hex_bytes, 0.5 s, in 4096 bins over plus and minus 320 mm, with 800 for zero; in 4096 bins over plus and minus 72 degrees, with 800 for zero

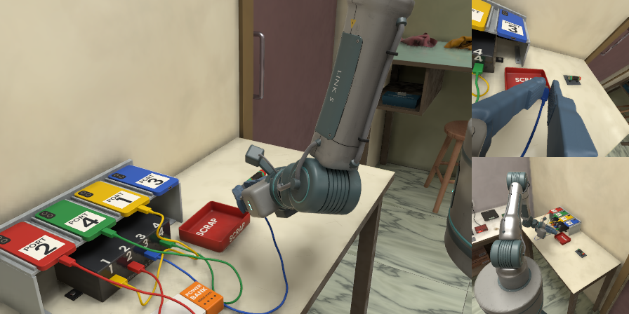R 19 411 753, -39 46 80, 83 -21 52, 10. Camera 526, 0 41 91, 100 1 0

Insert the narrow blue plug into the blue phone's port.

92A6688D3A058806E0E9A
